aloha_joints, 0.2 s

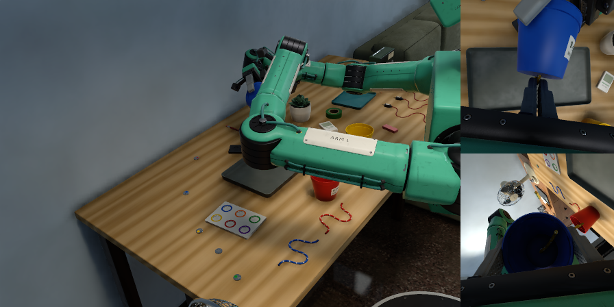R joints 65 37 -47 65 -42 99 39, 651 -211 1071, -37 90 -24, -32 -37 -87, 85. L joints 94 2 -79 89 -106 83 57, 581 -175 1080, 34 -28 -90, -52 -85 6, 4. Torso joints 606. Base. Camera 193 1008 1680, 37 -77 -53, -92 -37 -11
[1.646, 0.040, -1.387, 1.558, -1.843, 1.452, 0.986, 0.03, 1.139, 0.651, -0.819, 1.136, -0.740, 1.735, 0.675, 0.77, 0.606, 0.000, 0.000, 0.000]

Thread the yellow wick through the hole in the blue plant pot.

[1.612, 0.076, -1.352, 1.580, -1.772, 1.431, 0.889, 0.04, 1.104, 0.725, -0.834, 1.264, -0.742, 1.634, 0.823, 0.73, 0.606, 0.000, 0.000, 0.000]
